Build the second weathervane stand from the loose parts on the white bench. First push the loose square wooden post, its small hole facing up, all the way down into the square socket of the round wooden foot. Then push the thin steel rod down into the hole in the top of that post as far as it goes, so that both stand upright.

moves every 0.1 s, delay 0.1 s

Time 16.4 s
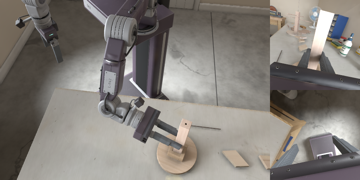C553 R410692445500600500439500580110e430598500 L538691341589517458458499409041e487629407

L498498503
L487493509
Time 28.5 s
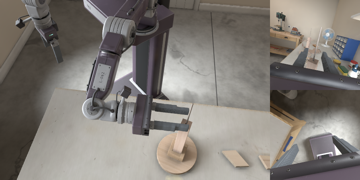C553 R410692445500600500439500580110e430598500 L536656342599500487487500401044e485630407

L458488508
L455487508
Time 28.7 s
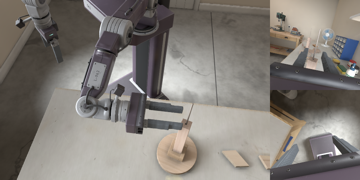C553 R410692445500600500439500580110e430598500 L530654343599500487487500401044e482631408

L461488507
L475492506
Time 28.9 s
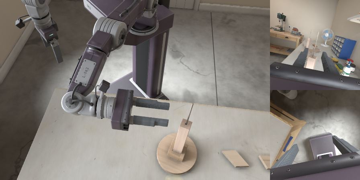C553 R410692445500600500439500580110e430598500 L520652344599500487487500401044e477634410

L490496504500500500500
hold
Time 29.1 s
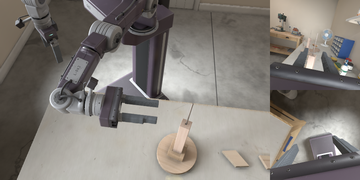C553 R410692445500600500439500580110e430598500 L513650345599500487487500401044e474638410

hold
hold
